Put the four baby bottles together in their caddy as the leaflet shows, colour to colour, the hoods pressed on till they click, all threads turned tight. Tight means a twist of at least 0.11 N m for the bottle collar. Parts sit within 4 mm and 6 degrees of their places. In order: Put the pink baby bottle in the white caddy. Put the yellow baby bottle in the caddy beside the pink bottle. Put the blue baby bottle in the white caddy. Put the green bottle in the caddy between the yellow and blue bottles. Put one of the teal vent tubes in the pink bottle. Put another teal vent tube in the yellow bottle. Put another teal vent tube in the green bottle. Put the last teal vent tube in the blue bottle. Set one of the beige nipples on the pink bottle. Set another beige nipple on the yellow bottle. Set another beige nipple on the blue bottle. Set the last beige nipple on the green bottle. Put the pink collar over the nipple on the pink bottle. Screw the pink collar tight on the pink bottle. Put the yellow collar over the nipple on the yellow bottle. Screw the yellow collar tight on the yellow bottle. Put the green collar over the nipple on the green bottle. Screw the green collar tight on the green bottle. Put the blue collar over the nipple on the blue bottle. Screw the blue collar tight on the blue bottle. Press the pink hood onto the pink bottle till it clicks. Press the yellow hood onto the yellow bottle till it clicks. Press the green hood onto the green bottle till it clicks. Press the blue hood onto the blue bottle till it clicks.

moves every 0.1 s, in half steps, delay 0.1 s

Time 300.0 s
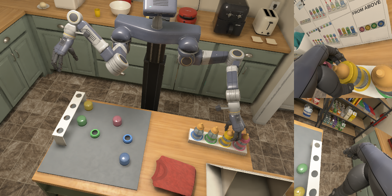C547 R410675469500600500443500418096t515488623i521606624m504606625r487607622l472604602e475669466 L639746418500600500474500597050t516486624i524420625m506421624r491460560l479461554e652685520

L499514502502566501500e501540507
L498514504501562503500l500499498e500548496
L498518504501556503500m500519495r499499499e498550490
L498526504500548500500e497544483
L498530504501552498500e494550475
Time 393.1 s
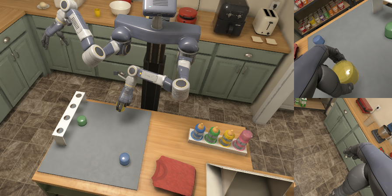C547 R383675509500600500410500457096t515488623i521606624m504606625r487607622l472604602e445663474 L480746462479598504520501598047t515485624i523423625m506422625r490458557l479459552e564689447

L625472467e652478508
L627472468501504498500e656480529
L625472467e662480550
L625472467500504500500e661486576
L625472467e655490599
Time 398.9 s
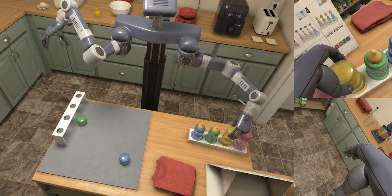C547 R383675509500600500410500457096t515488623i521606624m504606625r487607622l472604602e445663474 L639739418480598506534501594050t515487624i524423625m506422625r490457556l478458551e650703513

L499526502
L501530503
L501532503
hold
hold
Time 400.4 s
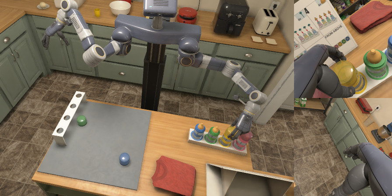C547 R383675509500600500410500457096t515488623i521606624m504606625r487607622l472604602e445663474 L639739418480598507535500594064t516494624i524415626m507414625r490457559l479461553e650702513

L499478502r500503504l500500502
L497458503t500501500r500501505l500500502
L487456505
L473464507r500500502l500500502
L441476508r500500501e503484508
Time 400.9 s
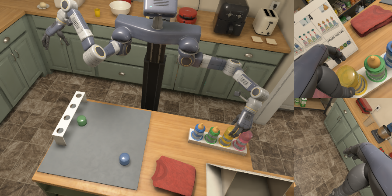C547 R383675509500600500410500457096t515488623i521606624m504606625r487607622l472604602e445663474 L637732418480598507535501594068t515495624i524412626m507411625r490460565l478461557e651699513

L407486511l500500502e502490510
L386494514e501496507
L374500515e501494498
L372502516e500490487
L372502516e498484475
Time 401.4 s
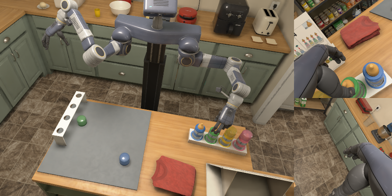C547 R383675509500600500410500457096t515488623i521606624m504606625r487607622l472604602e445663474 L609729421481598507535500594068t515495624i524412626m507411625r490460566l478461559e651696515

L374502515e498480466
L374502515e494480451
L374502515e487476437
L374502517e480474423
L374502517e471472414
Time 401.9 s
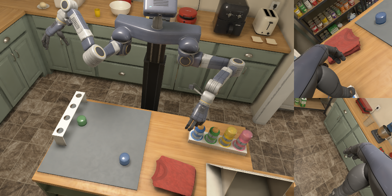C547 R383675509500600500410500457096t515488623i521606624m504606625r487607622l472604602e445663474 L574730424481598507535500594068t515495624i524412626m507411625r490460566l478461559e650690503

L374502517499498502500
L374502515
L374502515e430484393
L374502515e414478395
L374502515e404486401
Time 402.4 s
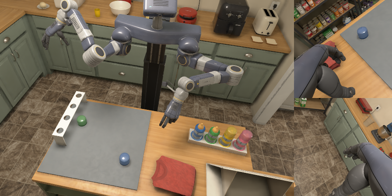C547 R383675509500600500410500457096t515488623i521606624m504606625r487607622l472604602e445663474 L539731428480598507535500594068t515495624i524412626m507411625r490460566l478461559e637684476

L374502515e387492409
L374502515e380494421
L375502518e376498435
L375502518e372500448
L376502516e370500463
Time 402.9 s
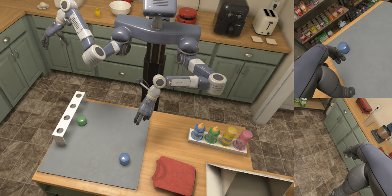C547 R383675509500600500410500457096t515488623i521606624m504606625r487607622l472604602e445663474 L504732432480598507534500594068t515495624i524412626m507411625r490460566l478461559e606681453

L376504516e368506475
L378512517e372510488
L385522516e382514499
L399536514e396522507
L415548512499498502500
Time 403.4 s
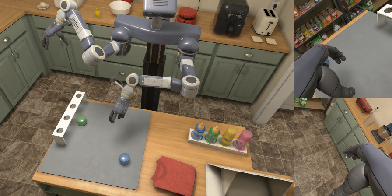C547 R383675509500600500410500457096t515488623i521606624m504606625r487607622l472604602e445663474 L470737435481598507534500594068t515495624i524412626m507411625r490460566l478461559e571682447

L437562509
L460570506
L481560502
L496544500e489518504
L502522501e495506502
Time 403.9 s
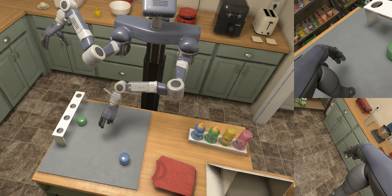C547 R383675509500600500410500457096t515488623i521606624m504606625r487607622l472604602e445663474 L456753437480598507533500594068t515495624i524412626m507411625r490460566l478461559e554692450

hold
L503498503500500500500
hold
B500499500
B500493500
L502498501 B499481500
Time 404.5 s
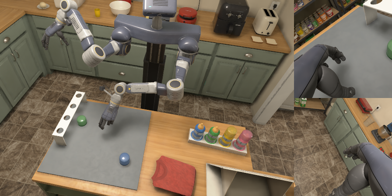C547 R383675509500600500410500457096t515488623i521606624m504606625r487607622l472604602e444663474 L456755437480598507534500594068t515495624i524412626m507411625r490460566l478461559e553693450

B498468501
B497458501
B497452500
B497450500
B497452500
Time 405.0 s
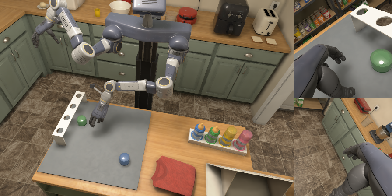C547 R365675513500600500410500457096t515488623i521606624m504606625r487607622l472604602e427663478 L439755441480598507533500594068t515495624i524412626m507411625r490460566l478461559e536693454

B498459501
B498469501
B499481500
hold
hold
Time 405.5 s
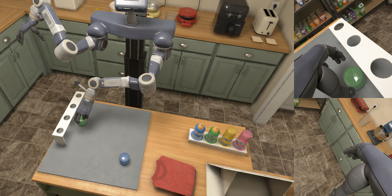C547 R345675517501600500410500456096t515488623i521606624m504606625r487607622l472604602e408663482 L419755445481598507533500594068t515495624i524412626m507411625r490460566l478461559e517693458

hold
hold
hold
hold
hold
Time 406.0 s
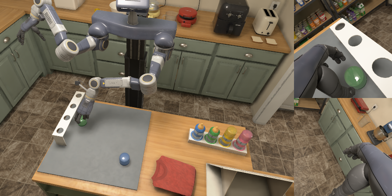C547 R346675517500600500410500456096t515488623i521606624m504606625r487607622l472604602e408663482 L420755445480598507533500594068t515495624i524412626m507411625r490460566l478461559e517693458

hold
hold
hold
L502514505
L499530506
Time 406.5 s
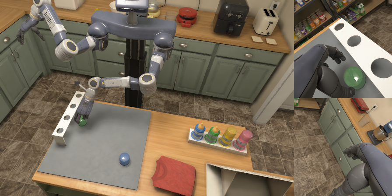C547 R346675517500600500410500456096t515488623i521606624m504606625r487607622l472604602e408663482 L420755445480598507533500594068t515495624i524412626m507411625r490460566l478461559e517693458

L498542505
L497548507t500496500i500503500m500504500
L498538505t500495500i500504500m500505500e486518507
L497524503t500495500i500504500m500505500
L499510502t500496500i500505500m500505500
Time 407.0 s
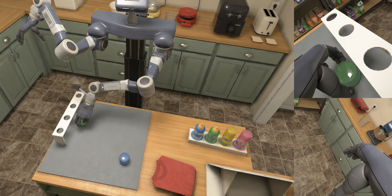C547 R346675517500600500410500456096t515488623i521606624m504606625r487607622l472604602e408663482 L418765446480598507533500594062t515492624i524415626m507415625r490460566l478461559e515699460

Lt500496500i500505500m500505500
L504498502t500496500i500505500m500505500
Lt500501500i500501500m500501500
Lt500493500i500503500m500502500r500500499l501500499
Lt501484498i499506499m500506499r500500497l501500497
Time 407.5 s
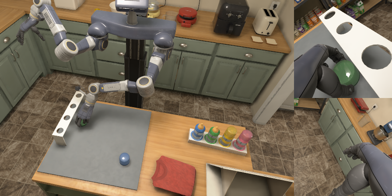C547 R346675517500600500410500456096t515488623i521606624m504606625r487607622l472604602e408663482 L418767446480598507533500594055t515489625i524420626m507420625r490460566l478461559e514699460

Lt501478497i499509499m500509498
Lt501481497i499509499r500500497l501500497
Lt501480496i499512498m499512497r500500497
L504498502t501480497r500500497l500499498
Lr500500497l500500498
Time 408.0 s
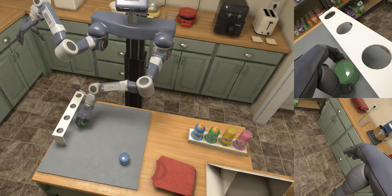C547 R346675517500600500410500456096t515488623i521606624m504606625r487607622l472604602e408663482 L418767446480598507533500594049t515485624i523421625m506422625r490460561l479461555e514699460

hold
Lm500510498r500499497l500499498
hold
L509490500
L520474496r499499499l500499499
L525452494
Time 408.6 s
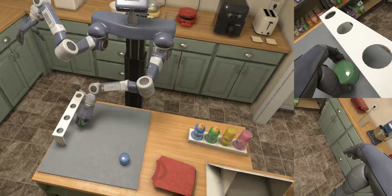C547 R345675517500600500410500456096t515488623i521606624m504606625r487607622l472604602e408663482 L419765446480598507533500594048t515485624i523422625m506422625r491459557l479459552e516698459

L524432496e523460488
L529422498r500499499
L546424497
L570434492e569462488
L595448490e591464489
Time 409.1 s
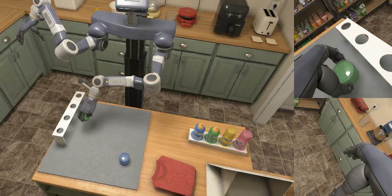C547 R345675517500600500410500456096t515488623i521606624m504606625r487607622l472604602e408663482 L427749444480598507533500594048t515485624i523422625m506422625r490458556l478459551e524690456

L612460490e605476495
L622472487e617484505
L625480486e625490515
L627484487e625490529
L626488489e624494541
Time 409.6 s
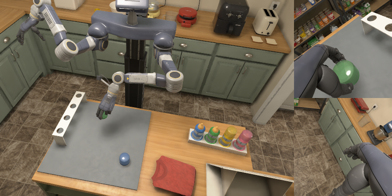C547 R346675517500600500410500456096t515488623i521606624m504606625r487607622l472604602e408663482 L457738441480598506533501594048t515485624i523422625m506422625r490458556l478459551e555683457

L627488487e626496555
L627486487e616492568
L627486487e609492580
L627488487e604500591
L625488486e588504595
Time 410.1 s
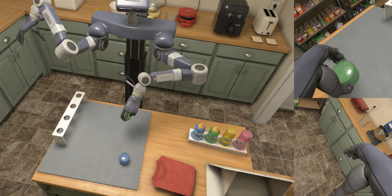C547 R346675517500600500410500456096t515488623i521606624m504606625r487607622l472604602e407663482 L495735437480598506533501594048t515485624i523422625m506422625r490458556l478459551e594681479

L624488488e575504600
L625486486e562506601
L625486486e550514598
L625488486e538518590
L627488487e527522580
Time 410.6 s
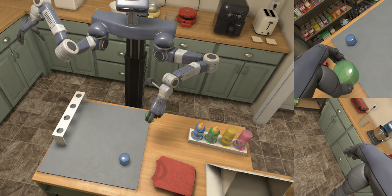C547 R346675517500600500410500456096t515488623i521606624m504606625r487607622l472604602e408663482 L530731433480598506533501594048t515485624i523422625m506422625r490458556l478459551e611684507

L624486488e517524565
L624486488e512524551
L624488488e508520541
L625488486e504518530
L625486486e501516516
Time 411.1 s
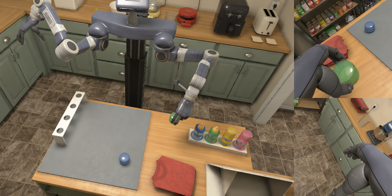C547 R346675517500600500410500457096t515488623i521606624m504606625r487607622l472604602e408663482 L565728429480598506533501594048t515485624i523422625m506422625r490458556l478459551e614690522

L624488488e500510504
L622488487e500502491
L622486487e498498479
L622488487501500498500e496496470
L615492489e495488463
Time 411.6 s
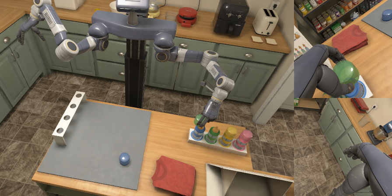C547 R346675517500600500410500456096t515488623i521606624m504606625r487607622l472604602e408663482 L596725425480598506533501594048t515485624i523422625m506422625r490458556l478459551e614692521

L599498490e493488462
L573504494
L540512499
L517514501
hold
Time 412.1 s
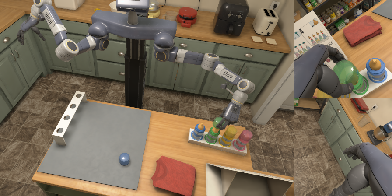C547 R346675517500600500410500456096t515488623i521606624m504606625r487607622l472604602e408663482 L619726423480598507533500594048t515485624i523422625m506422625r490458556l478459551e613690513

hold
hold
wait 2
L497498501
hold
L497496503
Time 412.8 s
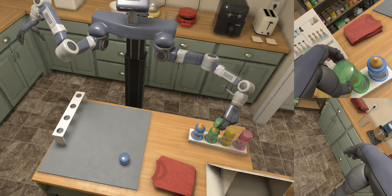C547 R346675517500600500410500456096t515488623i521606624m504606625r487607622l472604602e408663482 L620727423480598507533500594048t515485624i523422625m506422625r490458556l478459551e613691513

hold
hold
L496510498505500498500
L494524493513502495500
L493532490516502494500
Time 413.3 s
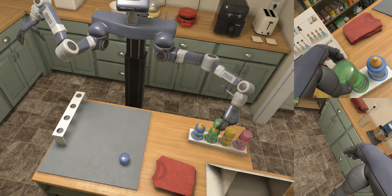C547 R346675517500600500410500456096t515488623i521606624m504606625r487607622l472604602e408663482 L619728422481598510533497594048t515485624i523422625m506422625r490458556l478459551e612691512

L493532490519500493500
L494528493519500493500
L495520496516500494500
L496512498509500495500
L499508502
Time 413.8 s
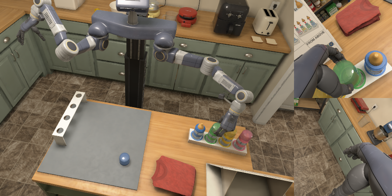C547 R346675517500600500410500456096t515488623i521606624m504606625r487607622l472604602e408663482 L618736420486596526533480592050t515487625i524422625m506422625r490458556l478459551e609690502

L501504507
L503502512497500501500
L502500514489500504500e510508526
L500500513479500508500e515520540
L501502512476500509500e512528547
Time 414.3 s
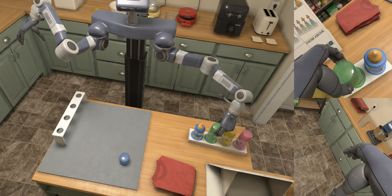C547 R346675517500600500410500456096t515488623i521606624m504606625r487607622l472604602e408663482 L619738422485597521534485593051t515487625i524422625m506422625r490458556l478459551e610691505

L502504510479500508500
L500502504486500507500
L497502501492500503500
L497502501
hold
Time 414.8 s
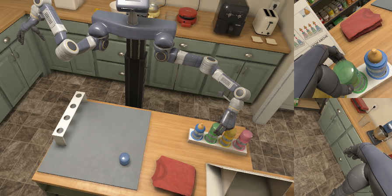C547 R346675517500600500410500457096t515488623i521606624m504606625r487607622l472604602e408663482 L619739422480598507534500594051t515487625i524422625m506422625r490458556l478459551e612697513

hold
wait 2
L499504502t501473495i498513499m501512497r500499500
L499508502t503460489i498519497m500518495
L498514504t503458487i498521496m500519494
L501518503
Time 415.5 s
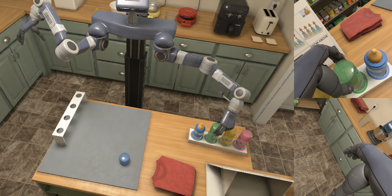C547 R346675517500600500410500456096t515488623i521606624m504606625r487607622l472604602e408663482 L619739422480598507534500594050t515486625i524422625m506422625r490457556l478459551e612697513

L501522503m500520494
L499526502
L501530503
L501532503
hold
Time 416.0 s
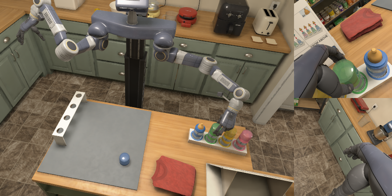C547 R345675518500600500410500456096t515488623i521606624m504606625r487607622l472604602e408663482 L619740422480598506534501594050t515486624i524422625m506422625r490457556l478459551e612698513

hold
hold
L501512503t501478497i499511499m500510498
L501496503502502501500t500499500i500500501m500501500
L501496503t500501500i500499500m500499500
L500498504500502500500t500502500i500497500m500498500
